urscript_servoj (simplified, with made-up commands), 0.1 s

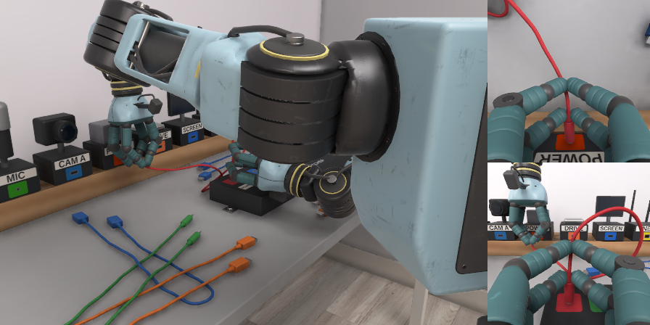R joints 81 -3 -121 88 -34 -64 -143, 508 203 95, 76 64 10, 65 -76 1, 0, tips 19 -3 129, 19 10 130, -19 9 130, -19 -8 129. L joints 102 37 -122 42 119 -87 -51, 583 389 73, -9 -7 -99, -62 78 0, 0, tips 19 4 130, 19 -9 129, -19 -9 129, -19 9 129. Torso joints 580. Base. Camera -329 362 369, 93 -20 -32, -21 -98 0
right: servoj([1.4174, -0.0440, -2.1142, 1.5342, -0.5871, -1.1133, -2.4882])
right: rq_move(255)
right: set_thumb([0.019, -0.003, 0.129])
right: set_index([0.019, 0.010, 0.130])
right: set_middle([-0.019, 0.009, 0.130])
right: set_ring([-0.019, -0.008, 0.129])
left: servoj([1.7880, 0.6477, -2.1272, 0.7347, 2.0799, -1.5157, -0.8978])
left: rq_move(255)
left: set_thumb([0.019, 0.004, 0.130])
left: set_index([0.019, -0.009, 0.129])
left: set_middle([-0.019, -0.009, 0.129])
left: set_ring([-0.019, 0.009, 0.129])
set_torso([0.580])
set_base([0.000, 0.000, 0.0000])

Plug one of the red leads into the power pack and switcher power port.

right: servoj([1.4036, -0.0511, -2.1229, 1.5106, -0.5940, -1.1041, -2.4767])
right: set_thumb([0.019, 0.000, 0.127])
right: set_index([0.019, 0.004, 0.128])
right: set_middle([-0.019, -0.008, 0.121])
right: set_ring([-0.019, 0.008, 0.121])
left: servoj([1.7564, 0.6084, -2.1187, 0.6380, 2.0873, -1.5301, -0.9430])
left: set_thumb([0.019, 0.001, 0.129])
left: set_index([0.019, -0.004, 0.128])
left: set_middle([-0.019, 0.008, 0.120])
left: set_ring([-0.019, -0.008, 0.120])
set_base([0.000, 0.000, 0.0002])
